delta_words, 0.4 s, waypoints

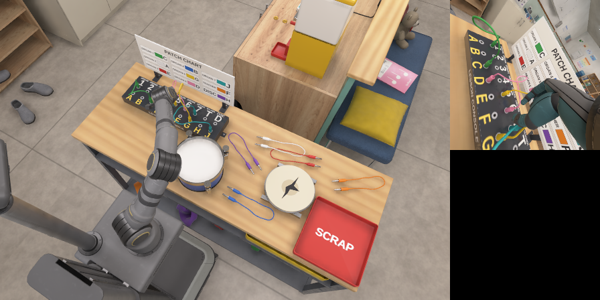R -223 1086 779, 13 99 2, -6 -1 100, 13, tips 13 21 104, 13 57 105, 6 36 63. Base. Camera 1259, 0 89 45, 100 0 0

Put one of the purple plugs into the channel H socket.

R right 55 up 75 near 41 tipnear 1 cw 14 tipright 7 close 1t500500500i500500500m500500501
